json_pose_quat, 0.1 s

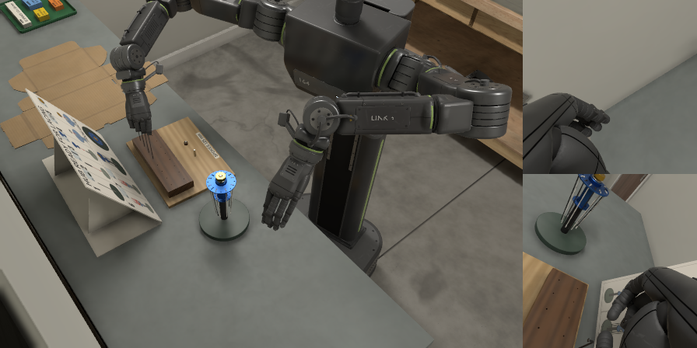R 442 -366 162, -1 0 -100, 61 79 -1, 5, tips 14 27 91, 15 53 92, 5 37 62, -8 34 55, -18 33 50. L 546 158 347, 0 0 -100, -100 0 0, 81, tips 13 10 103, 18 -89 104, 3 -90 105, -11 -90 102, -24 -88 86. Base. Camera 1061 493 1155, -52 -39 -76, -60 80 0
{"right": {"position": [0.442, -0.366, 0.162], "rotation": [0.005, -0.323, -0.946, 0.002], "gripper": 0.005, "thumb": [0.014, 0.027, 0.091], "index": [0.015, 0.053, 0.092], "middle": [0.005, 0.037, 0.062], "ring": [-0.008, 0.034, 0.055], "little": [-0.018, 0.033, 0.050]}, "left": {"position": [0.546, 0.158, 0.347], "rotation": [0.000, 0.708, -0.707, -0.001], "gripper": 0.081, "thumb": [0.013, 0.010, 0.103], "index": [0.018, -0.089, 0.104], "middle": [0.003, -0.090, 0.105], "ring": [-0.011, -0.090, 0.102], "little": [-0.024, -0.088, 0.086]}, "base": [0.000, 0.000, 0.000]}

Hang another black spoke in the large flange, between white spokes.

{"right": {"position": [0.442, -0.372, 0.162], "rotation": [0.003, -0.291, -0.957, -0.001], "index": [0.015, 0.052, 0.092], "little": [-0.018, 0.032, 0.050]}}
